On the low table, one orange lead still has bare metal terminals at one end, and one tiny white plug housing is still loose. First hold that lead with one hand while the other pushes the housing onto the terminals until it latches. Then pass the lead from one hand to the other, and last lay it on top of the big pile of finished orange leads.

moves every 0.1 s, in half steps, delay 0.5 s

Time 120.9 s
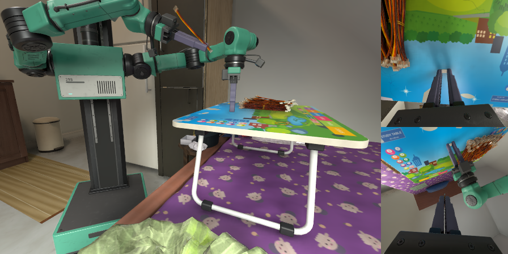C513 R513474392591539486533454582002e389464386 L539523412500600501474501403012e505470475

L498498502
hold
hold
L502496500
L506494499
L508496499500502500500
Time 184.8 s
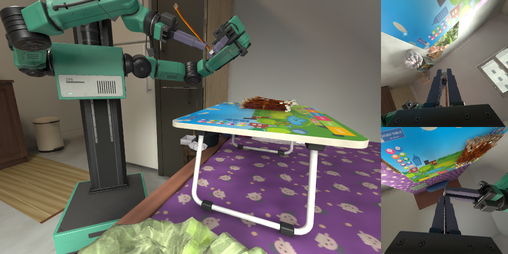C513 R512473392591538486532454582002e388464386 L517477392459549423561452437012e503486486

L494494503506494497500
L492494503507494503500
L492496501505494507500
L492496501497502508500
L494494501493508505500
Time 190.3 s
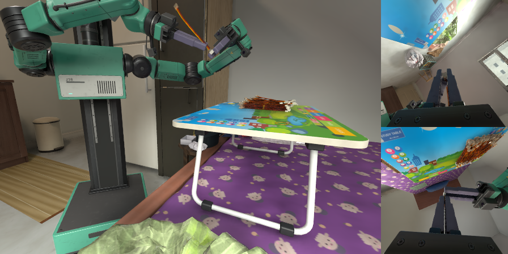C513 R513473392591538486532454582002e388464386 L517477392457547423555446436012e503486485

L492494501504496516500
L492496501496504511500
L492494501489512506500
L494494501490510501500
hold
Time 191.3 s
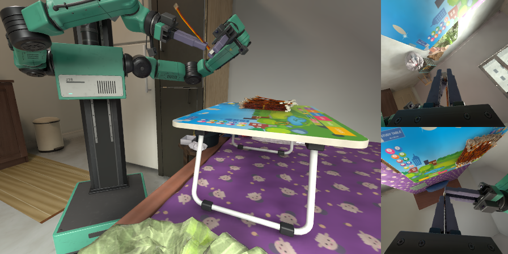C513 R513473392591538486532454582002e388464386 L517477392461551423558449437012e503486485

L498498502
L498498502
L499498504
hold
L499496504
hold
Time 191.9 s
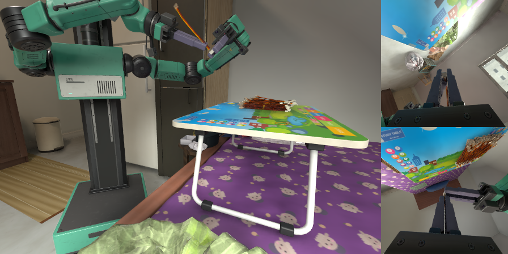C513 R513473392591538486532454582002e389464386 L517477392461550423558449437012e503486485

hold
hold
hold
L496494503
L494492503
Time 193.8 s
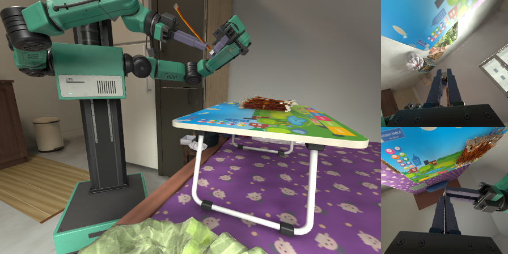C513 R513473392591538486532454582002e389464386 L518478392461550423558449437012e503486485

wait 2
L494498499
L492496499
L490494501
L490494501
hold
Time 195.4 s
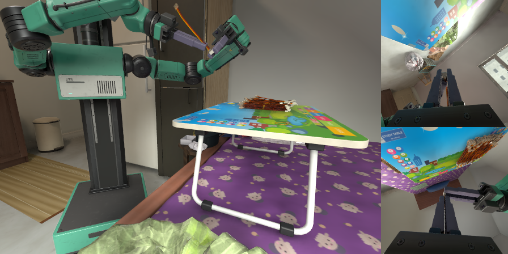C513 R512473392591539485533454582002e388464386 L517478391461551423558449437012e503486485

L488490502501498504500
hold
hold
hold
L490492501498502502500
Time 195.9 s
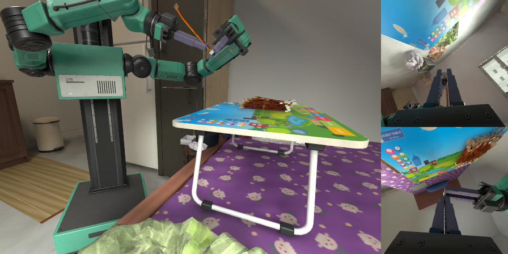C513 R513473392591538486532454582002e388464386 L517477392461550423560451437012e503486485

hold
L490490501494506503500
L490490499490510503500
L490492499490510499500
L490492501493510493500
L490490501496506488500
L490490501500502488500
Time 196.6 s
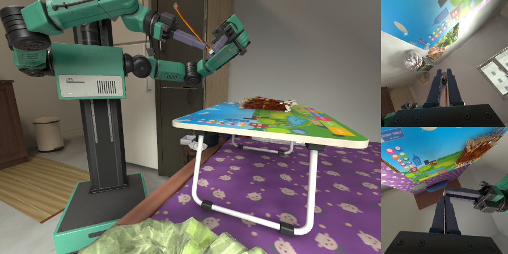C513 R512473392591538486532454582002e388464386 L517477392461551423562452437012e503486485

L490492501503498493500
L492492503506494499500
L490492503505494503500
L490492501503496508500
L490492501497502508500
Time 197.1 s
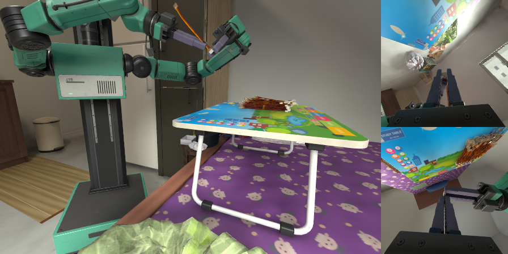C513 R512473392591538485532454582002e388464386 L517477392461551423555446436012e503486485

L490492501491508505500
L492492501
L492492501496504503500
hold
hold
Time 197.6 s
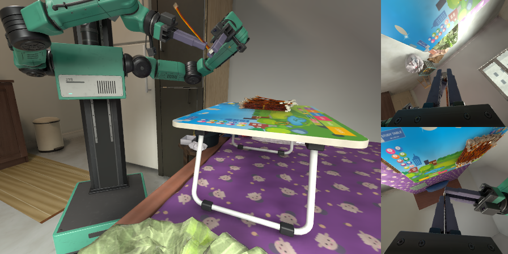C513 R512473392591538486532454582002e388464386 L517477392464554424559450437012e503485485

L494494501
L496498503
L498500502e501492504
L498500502
L498500500
hold
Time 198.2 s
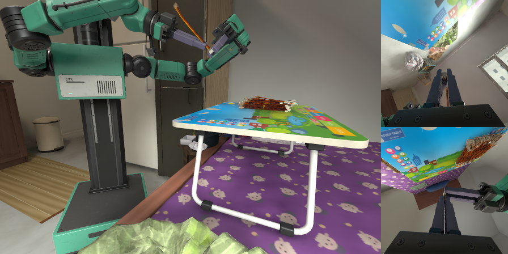C513 R512473392591538486532453582002e388464386 L517477392461551423558449437012e503486485

hold
L498500502
L500500502
L500502502
L498502502
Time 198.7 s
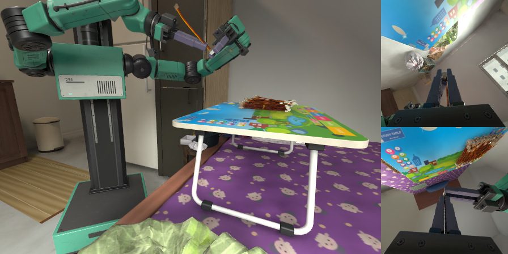C513 R513473392591538486533454582002e389464386 L518478392460550423558449437012e503485486

hold
L497500505
L496498503
L494496501
L494494501
L492494501
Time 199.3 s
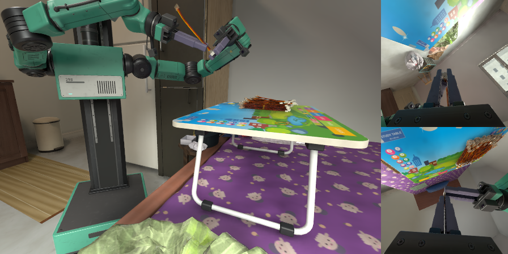C513 R513474392591539486533454582002e389464386 L518479392460550423558449437012e503486486

hold
hold
hold
L498498502
L498500502
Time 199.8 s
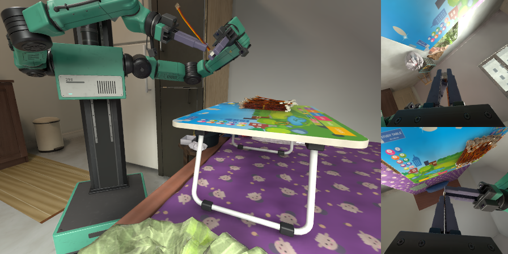C513 R513474392591539486532454582002e389464386 L518478392460550423558449437012e503486486

L500502502
hold
hold
hold
L498496500
L496494501
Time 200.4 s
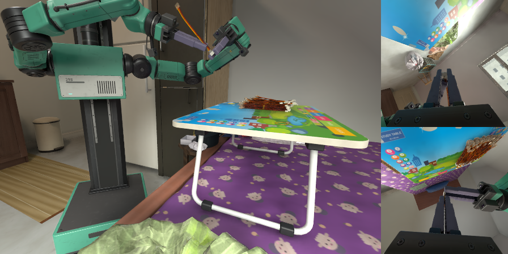C513 R513474392591539486532454582002e389464386 L518478392460550423558449437012e503486486

L494494501
L492494501
hold
hold
hold
L498498502
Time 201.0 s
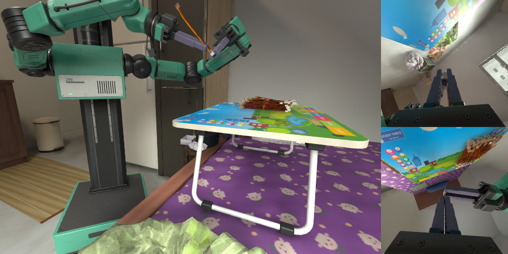C513 R513474392591539486533454582002e389464386 L518478392460550423558449437012e503486486

L500500502
hold
L500500500
hold
hold
L496496503
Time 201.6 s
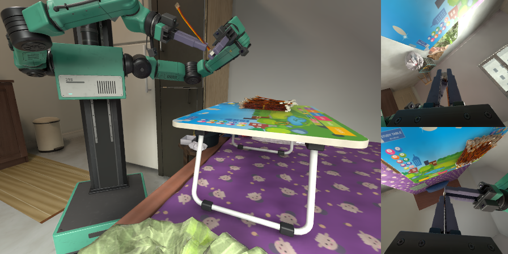C513 R513474392591539486532454582002e389464386 L518478392460550423558449437012e503486486

hold
L494496501
L492494501
L494494501
hold
hold
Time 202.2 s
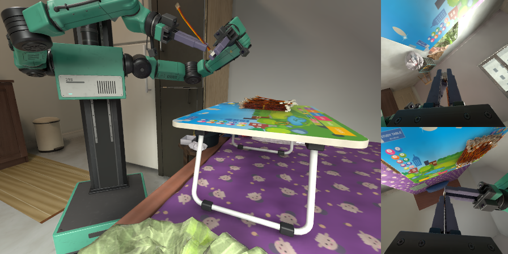C513 R513474392591539486533454582002e389464386 L518478392460550423558449437012e503486486

L498498500
L500500502
L500500502
L500500502
hold
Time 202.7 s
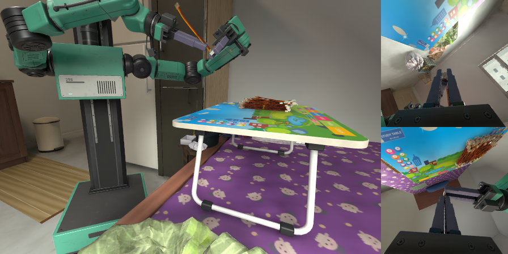C513 R513473392591538486533454582002e389464386 L518478392460550423558449437012e503486486

L498498500
hold
L496496501
L494494501
L492494501
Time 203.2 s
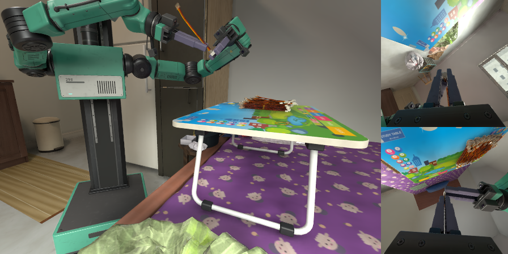C513 R513474392591539486533454582002e389464386 L518478392460550423558449437012e503486486

hold
hold
hold
L498498500
L500500502
L500500502
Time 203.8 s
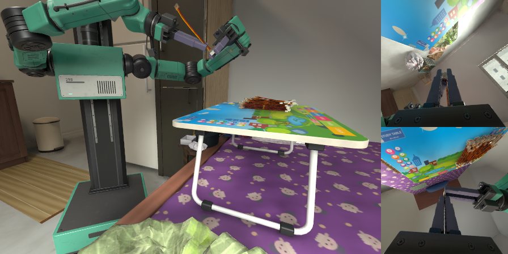C513 R513473392591539486533454582002e389464386 L518478392460550423558449437012e503486486

L500500502
hold
L498498500
L496496501
hold
L494494501
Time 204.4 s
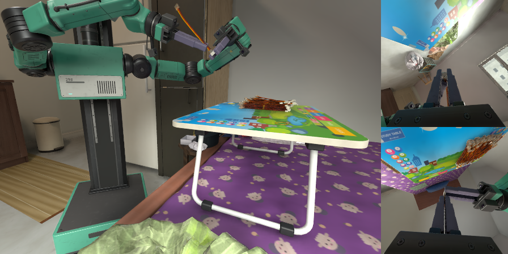C513 R513474392591539486533454582002e389464386 L518478392460550423558449437012e503485486

L494494501
L494494501
hold
hold
L498498500
L498500502
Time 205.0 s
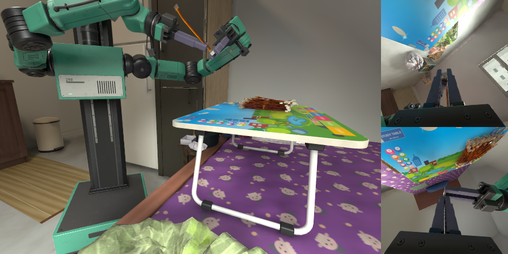C513 R513473392591538486533454582002e389464386 L518478392460550423558449437012e503485486

L500502502
L500504500
L496506501
L492508503
L489506506
L489504506
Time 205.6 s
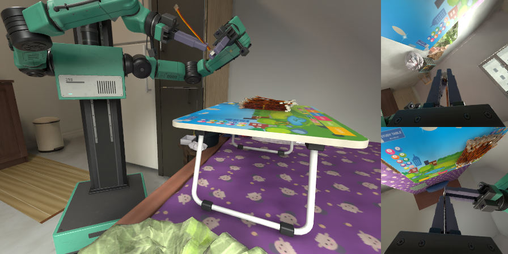C513 R513474392591539486533454582002e389464386 L518478392460550423558449437012e503485486

L491502505
L492498503
L492494501
L492492501
L492492501
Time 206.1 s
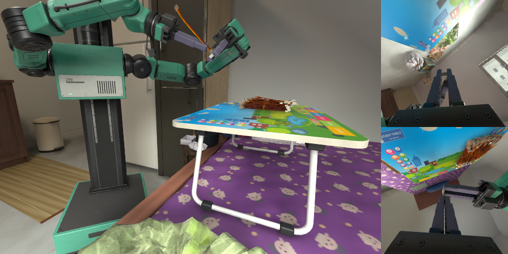C513 R513474392591539486533454582002e389464386 L517480392460550423558449437012e502487486

hold
L496496501
hold
hold
L494494501
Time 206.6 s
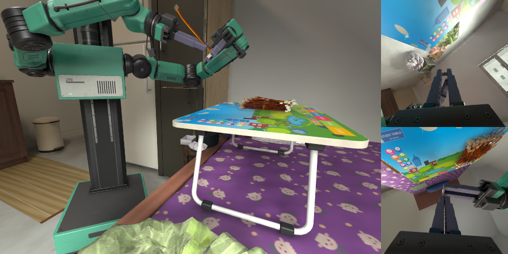C513 R513474392591539486533454582002e389464386 L516480392460550423559449437012e502488487

L490492501
L488490500
L488488500
hold
L490490501
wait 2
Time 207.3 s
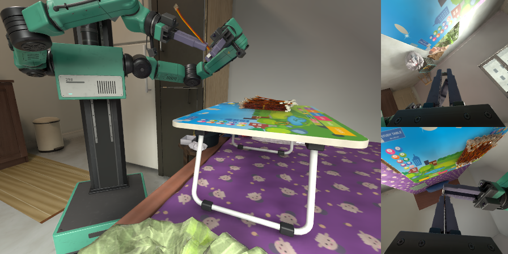C513 R513473392591538486533454582002e388464386 L515479392461550423559449437012e502488487

L488490500
L486488500
L484488500
L484486500
hold
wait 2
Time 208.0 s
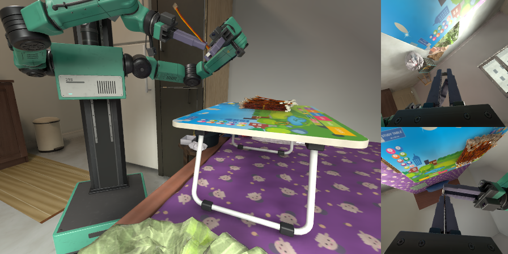C513 R512473392591538485533454582002e388464386 L515479392461551423559450437012e502488487

L484488500
L484486500
L482484501
L482484501
hold
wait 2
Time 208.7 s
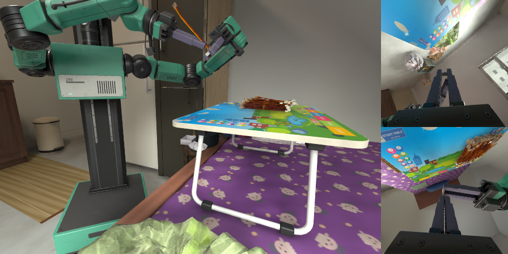C513 R512472392591538485533454582002e388464385 L514479392462551423560450437012e502488487

L482484501
L480482501
L478482501
L478482501
hold
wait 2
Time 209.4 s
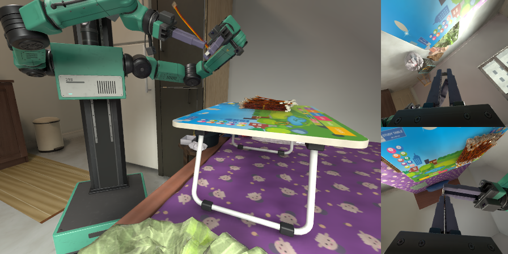C513 R511472392591538485533454582002e387463385 L514478392462552423560450437012e502488487

L490490499
L496498503
L502502502
L504502501
L500500502
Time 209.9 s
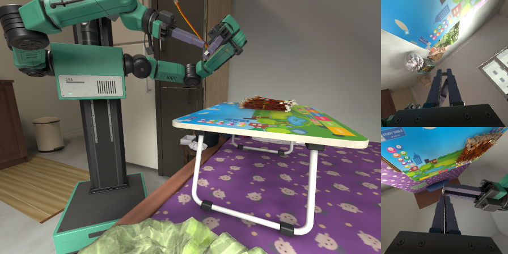C513 R511472391591538485533454582002e387463385 L514478392462552423560450437012e502488487

hold
L496496501
hold
hold
L500500502
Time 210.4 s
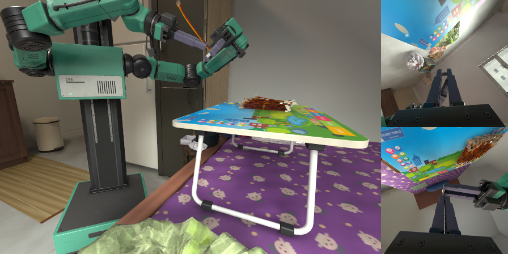C513 R513473392591538485533454582002e388464386 L515480392460550423558449437012e502488487

L505504503
L508506503
L510506503
L510506501
L510504501
L508500501
hold
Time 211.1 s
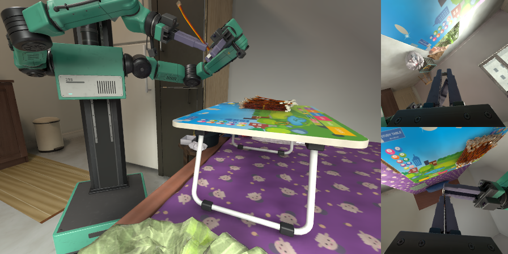C513 R513474392591539486533454582002e389464386 L516480393460550423558449437012e502489487

hold
hold
R492506499505502495500 L500508500508498499500
R487518496511502492500 L504520499516498498500
R483528492518504487500 L496528499521500493500
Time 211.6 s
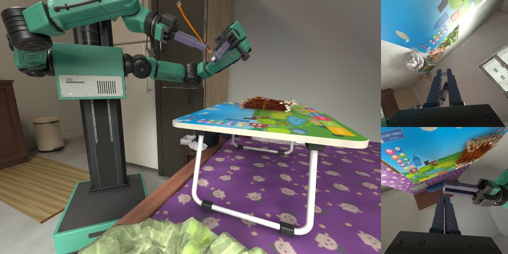C513 R513474392591539486533454582002e389464386 L519482393460550423558449437012e502488486

R479536493524504484500 L486532498524504486500
R475540494524504484500 L482534499526506482500
R475542494524506484500 L481534497526506482500
R477542493526506484500 L479532497524504482500
R476542491526504484500 L479532497524504482500
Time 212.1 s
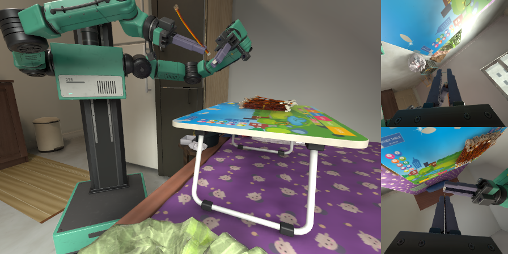C513 R512477391592536487532447579002e387466384 L520485392461556427558454433012e503486486

R475540494524504484500 L481532497526506484500
R477540493524506484500 L481532497526506484500
R477542493526506484500 L481532497524506482500
R477542493526506482500 L479532495524506482500
R476542491524506482500 L479532495526506484500
